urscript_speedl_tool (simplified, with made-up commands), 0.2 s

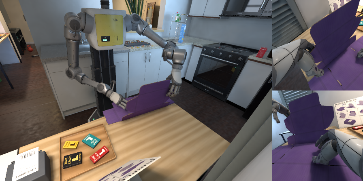R -19 571 715, 80 59 7, 29 -27 -92, 39, tips 14 22 134, 25 78 135, 7 78 135, -10 78 131. L 223 426 698, -32 93 18, -21 -26 94, 65, tips 12 -10 134, 26 -91 135, 6 -92 135, -11 -92 131. Base. Camera 1397, 3 53 85, 100 -5 0

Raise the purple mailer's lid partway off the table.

right: speedl(in_tool([0.000, 0.000, 0.000, 0.00, 0.00, 0.00]), a=5)
right: rq_move(118)
right: set_thumb([0.000, 0.000, 0.000])
right: set_index([0.000, 0.000, 0.000])
right: set_middle([0.000, 0.000, 0.000])
right: set_ring([0.000, 0.000, 0.000])
left: speedl(in_tool([0.007, 0.191, 0.064, -0.10, -0.06, 0.63]), a=5)
left: rq_move(99)
left: set_thumb([0.000, 0.000, 0.000])
left: set_index([0.000, 0.000, 0.000])
left: set_middle([0.000, 0.000, 0.000])
left: set_ring([0.000, 0.000, 0.000])
set_base([0.000, 0.000, 0.00])
